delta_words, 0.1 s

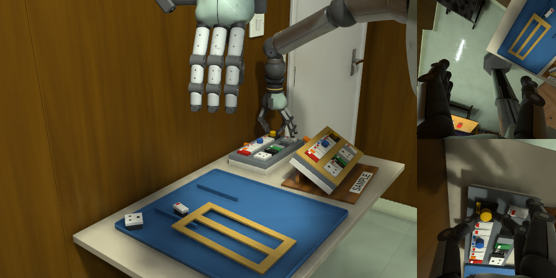R 231 526 1479, 0 100 -1, 91 -1 -41, 20, tips 0 -21 145, 23 78 145, 0 17 147, -23 78 145. L 23 141 585, 0 100 0, 28 0 96, 126, tips 0 76 145, 23 -74 147, 0 -74 147, -23 -74 147. Base. Camera 598, -1 35 94, 100 2 0

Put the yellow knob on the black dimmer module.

R up 7 open 5t500497500i500500500m500503500r500500500 L right 0 tipaway 0 B500500500
